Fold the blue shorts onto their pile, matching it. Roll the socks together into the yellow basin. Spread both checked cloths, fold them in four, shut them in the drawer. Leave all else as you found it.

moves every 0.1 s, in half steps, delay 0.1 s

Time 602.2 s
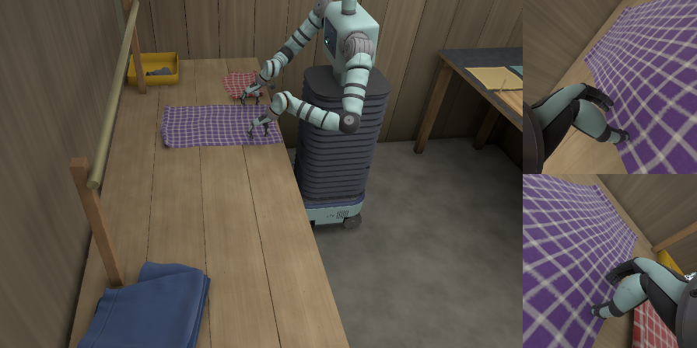C541 R497763688500600500401500485050t513508605i518571606m503570605e541734762 L507764622500600500599500515049t513492605i518430605m503430606e597726593

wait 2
Lm500500499
hold
L501500503
R503500504 L500500504
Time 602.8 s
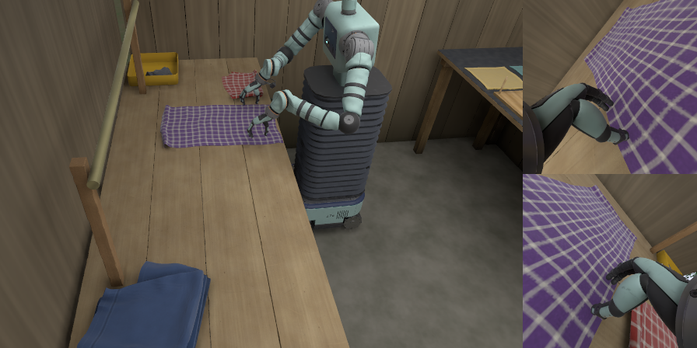C541 R497763688500600500401500485050t513508605i518571606m503571605e541734762 L507763622500600500599500515049t513492605i517429605m503430605e597726593

hold
hold
hold
R488494500t500504500i500496500m500496500 L489494499t500497499i500504500m500504500
R474490502t500510500i500494500m500497500 L474490497
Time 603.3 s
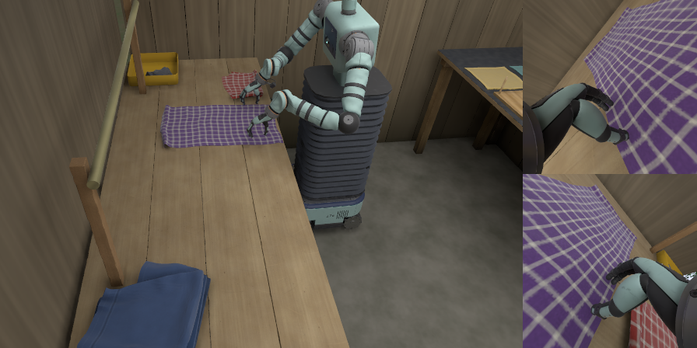C541 R496763688500600500401500485050t513508605i518571606m503571605e540734762 L506763622500600500599500515049t513491605i517430605m503430605e595726594

R458488502t500502500i500499500m500498500 L457486495t500500499i500501500m500500501
R446486502t500506499i500496499m500497500e466472495 L447484493t500492500i500506500m500503500
R442488502t500498500i500500499m500499500e465468497 L442488493t500499500i500501500m500501500
R442490502m500499500e470470492 L443492491
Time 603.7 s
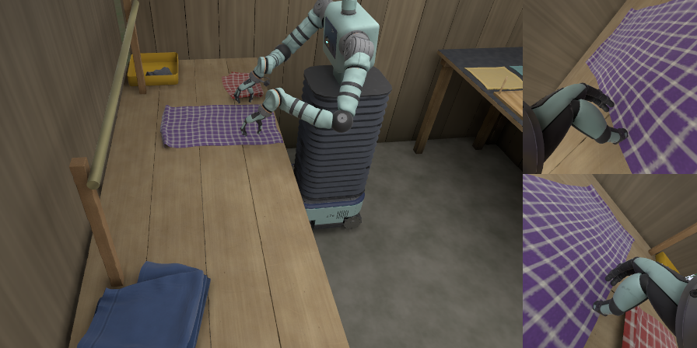C541 R486761688500600500401500485039t513515604i518565605m503567605e534728761 L496760621500600500599500515040t513486604i517435605m503433605e585725595

R443494500i500501500e474470490 L443494491
R443500500e475470488 L442498493
R443504500e477472487 L442504493
R444508501e479472484 L442508493
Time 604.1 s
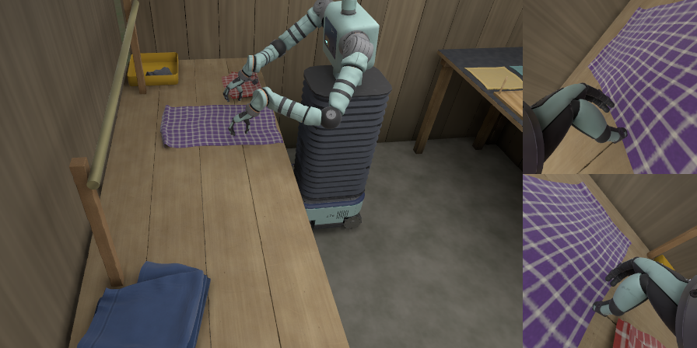C541 R473760688500600500401500485041t513512605i518566605m503567605e528722758 L483760619501600500599499515042t513488604i517434605m503434605e574723599

R444510501 L442512493
R445512500 L444514494
R454514500 L455514494
R468512500 L469510494
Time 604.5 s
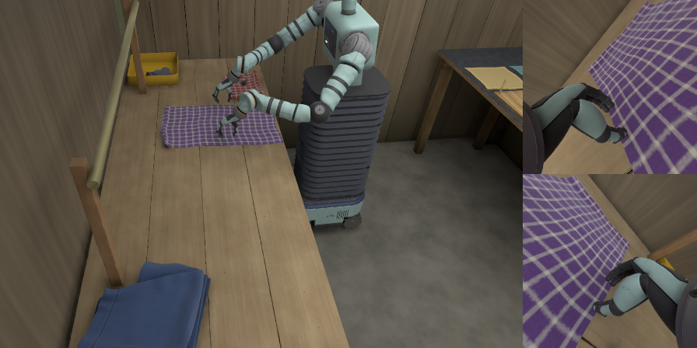C541 R461763688501600500401501485042t513512605i518566605m503567605e525716753 L470763617501600500599499515042t513488604i517434605m503434605e564721605

R486506501 L485506498
hold
hold
hold
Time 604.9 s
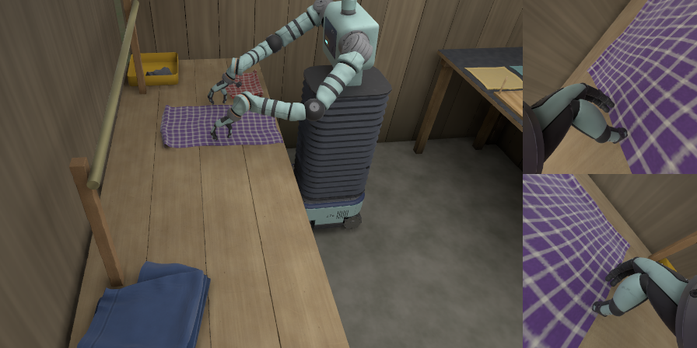C541 R457764688500600500401500485042t513512605i518566605m503567605e524715752 L467764617500600500599500515042t513488604i517434605m503434605e563720606

R502508501 L500506500
R504516500 L500514500
R504518500 L499518502
R504518500 L502518501
